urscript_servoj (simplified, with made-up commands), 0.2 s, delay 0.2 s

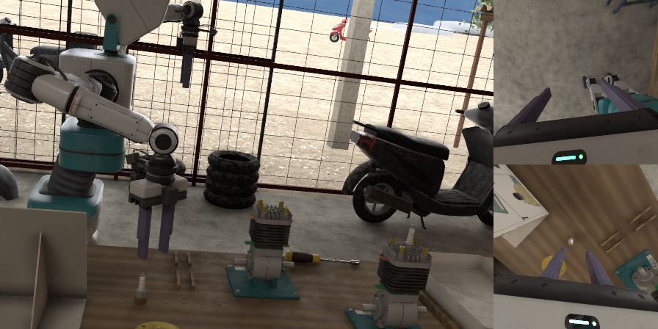R joints 64 117 -80 111 -84 73 45, 226 -573 130, 0 0 -100, 77 64 0, 50. L joints -8 127 40 111 -44 99 -139, 324 299 416, 0 0 -100, 0 -100 0, 128. Torso joints 393. Base. Camera 165 -1718 638, 20 95 -24, 97 -18 14
right: servoj([1.1101, 2.0406, -1.4013, 1.9428, -1.4634, 1.2675, 0.7775])
right: rq_move(155)
left: servoj([-0.1358, 2.2238, 0.6945, 1.9293, -0.7759, 1.7343, -2.4313])
left: rq_move(0)
set_torso([0.393])
set_base([0.000, 0.000, 0.0000])

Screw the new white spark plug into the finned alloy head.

right: servoj([1.1236, 2.0546, -1.5225, 1.9416, -1.4986, 1.1685, 0.6675])
left: servoj([-0.1362, 2.2227, 0.6935, 1.9319, -0.7777, 1.7321, -2.4306])
set_torso([0.394])
set_base([0.000, 0.000, -0.0002])
